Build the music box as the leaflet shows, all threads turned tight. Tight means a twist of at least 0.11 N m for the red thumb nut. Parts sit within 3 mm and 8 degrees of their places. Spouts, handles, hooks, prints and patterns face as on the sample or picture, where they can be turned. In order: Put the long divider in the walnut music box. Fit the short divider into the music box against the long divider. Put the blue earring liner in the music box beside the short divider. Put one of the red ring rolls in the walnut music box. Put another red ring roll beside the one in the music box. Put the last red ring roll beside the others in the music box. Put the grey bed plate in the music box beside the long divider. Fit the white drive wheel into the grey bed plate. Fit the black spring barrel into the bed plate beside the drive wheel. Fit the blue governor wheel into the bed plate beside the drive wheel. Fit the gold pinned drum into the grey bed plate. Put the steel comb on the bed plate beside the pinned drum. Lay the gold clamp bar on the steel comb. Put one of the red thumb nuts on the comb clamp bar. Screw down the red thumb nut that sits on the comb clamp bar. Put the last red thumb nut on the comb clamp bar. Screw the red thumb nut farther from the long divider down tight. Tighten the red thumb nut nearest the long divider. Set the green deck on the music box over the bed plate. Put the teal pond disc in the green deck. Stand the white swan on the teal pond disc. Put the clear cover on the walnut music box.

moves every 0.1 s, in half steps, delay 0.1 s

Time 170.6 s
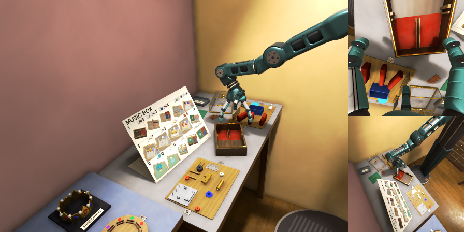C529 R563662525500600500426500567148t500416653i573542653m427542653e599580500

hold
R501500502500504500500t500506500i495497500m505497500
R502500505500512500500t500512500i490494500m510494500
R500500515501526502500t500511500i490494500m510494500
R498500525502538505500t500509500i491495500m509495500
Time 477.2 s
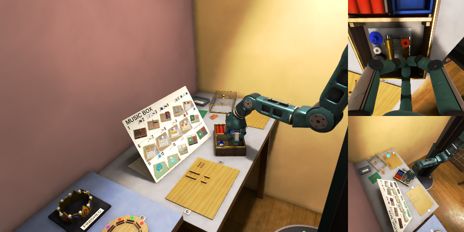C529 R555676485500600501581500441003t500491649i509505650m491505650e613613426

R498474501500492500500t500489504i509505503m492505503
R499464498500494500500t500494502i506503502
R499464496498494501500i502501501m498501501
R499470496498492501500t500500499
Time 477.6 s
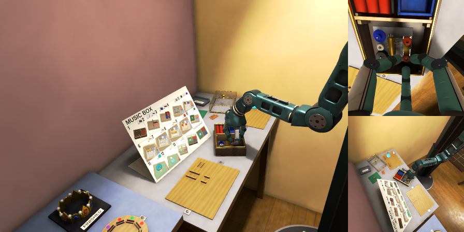C529 R554670485500600501583501445022t500480653i517510653m483510653e613613426

R499480498500492500500
R500492500
hold
hold
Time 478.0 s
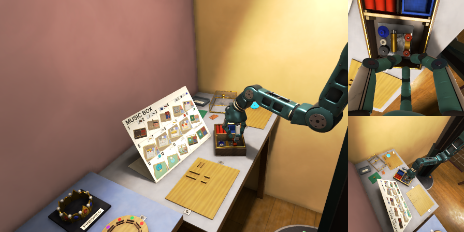C529 R554667485500600501586501448022t500481652i517510653m484509653e613613426

hold
R500500500500492500500
R499500503500482500500
R500502506500468500500
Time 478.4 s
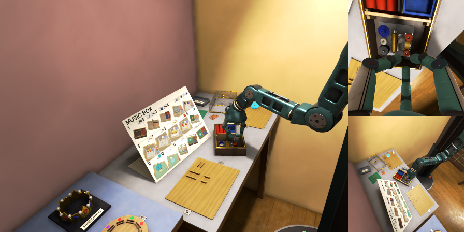C529 R554667485500600501589501454022t500481652i517510653m484509653e613612426

R503504507500454500500
R503504507499442498500
R502504510500434500500
R502504510500430500500
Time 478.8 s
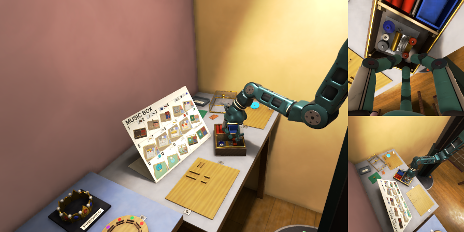C529 R555668487500600500600500491022t500481652i517510653m484509653e611611431

R502504510500428500500
R502502512500428500500
R500504513500428500500
R500504511500428500500
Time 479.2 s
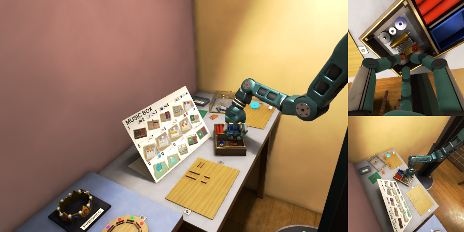C529 R555669489500600501591500542022t500481652i517510653m484509653e607608440

R502504510500430500500
R502504510500430500500
R502504510502428499500
R499502509502428499500
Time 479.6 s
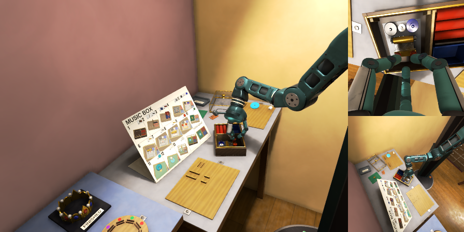C529 R555670491499600501558499582022t500481652i517510653m484509653e601602450

R499502509500430500500
R502504510500430500500
R502504510501430497500
R502502510501430497500
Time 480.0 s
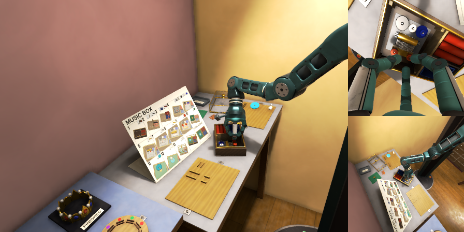C529 R556670493499600501510499599022t500481652i517510653m484509653e594594457

R499502509500432500500
R501504508500440500500
R500502506500450500500
R500500504500466500500
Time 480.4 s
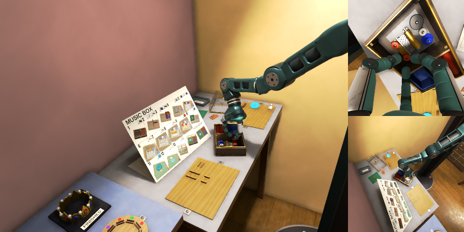C529 R556671495499600501467499594022t500481652i517510653m484509653e587587463

R499500503502480499500
hold
R502500499500498500500
hold
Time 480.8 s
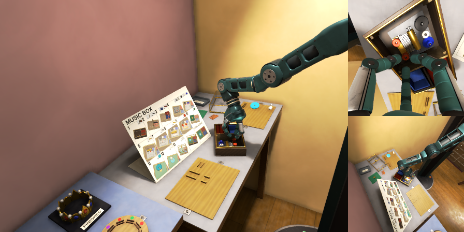C529 R556671495499600501458498591022t500481652i517510653m484509653e586585463

hold
R499502498
R499510498e496506501
R500522500e496520501
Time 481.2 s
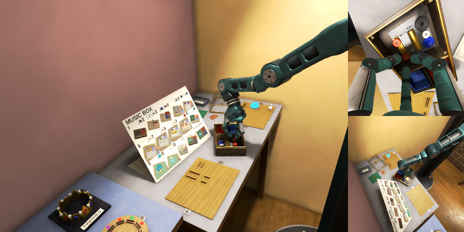C529 R556672495499600501458499591022t500481652i517510653m484509653e586586463

R498530501e498532501
R498528501e500530500
R498514501e500516500
hold
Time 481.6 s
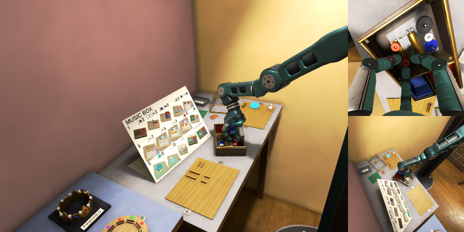C529 R556677495499600501458498591021t500481652i517510653m485509652e586591463

hold
Rt500502500i497498499m502499500
R500502500500502500500t500504500i495497499m504498500
R500500500500506500500
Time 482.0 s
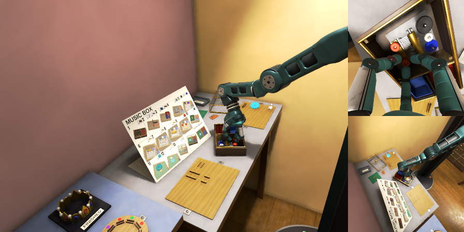C529 R556677495499600502459498591017t500482652i515508652m486508652e586591463

R500500500500510500500t500504500m499500500
R500500500498516501500t500501499i498499499m503498498
R500500500500526500500t500504498i494497497m508496496
R500500500500544500500t500507496i490494494m512493494
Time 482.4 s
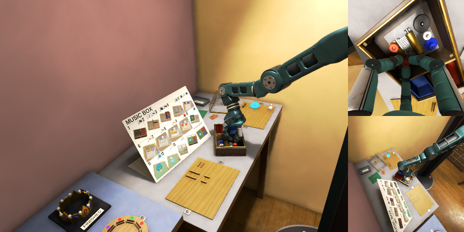C529 R556677495499600501470498595014t500484652i512507652m487508652e587592463

R502500499500560500500i490494494
R502500499499576503500
R501500497499588503500
R501500497499594503500t500508496i489494494m512493493
